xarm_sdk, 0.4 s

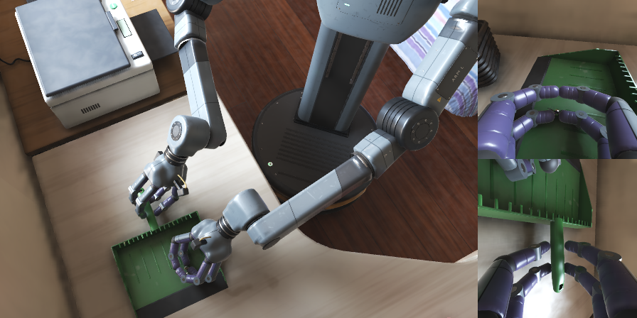R 670 -416 800, 59 -31 -74, 55 -52 66, 25, tips 22 -21 176, 22 23 176, -22 18 175, -22 -19 175. L 798 -269 775, 63 -49 -60, -61 -79 -1, 0, tips 22 10 155, 22 -6 156, -22 -13 155, -22 12 156. Camera 934 -67 1860, -41 -13 -90, -32 95 1
right.set_servo_cartesian([670.1, -415.9, 799.8, 138.6, -7.8, 53.8])
right.set_gripper_position(139)
right.move_thumb(22.2, -21.4, 175.9)
right.move_index(22.1, 22.6, 176.0)
right.move_middle(-22.1, 18.1, 174.6)
right.move_ring(-22.1, -18.6, 175.1)
left.set_servo_cartesian([798.0, -269.0, 774.9, -179.5, -52.9, -38.2])
left.set_gripper_position(0)
left.move_thumb(22.1, 10.1, 155.4)
left.move_index(22.1, -6.2, 155.6)
left.move_middle(-22.1, -13.4, 155.5)
left.move_ring(-22.1, 12.3, 155.6)

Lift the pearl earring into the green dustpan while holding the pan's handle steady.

right.set_servo_cartesian([670.1, -416.1, 799.5, 138.5, -7.7, 53.6])
right.set_gripper_position(57)
right.move_thumb(22.1, -15.7, 174.4)
right.move_index(22.1, 13.2, 173.4)
right.move_middle(-22.1, 13.4, 172.8)
right.move_ring(-22.1, -14.0, 173.4)
left.set_servo_cartesian([798.2, -269.2, 774.6, -179.5, -52.9, -38.2])
left.set_gripper_position(141)
left.move_thumb(22.1, 23.3, 156.0)
left.move_index(22.1, -23.4, 155.3)
left.move_middle(-22.1, -22.4, 155.4)
left.move_ring(-22.1, 22.4, 155.6)
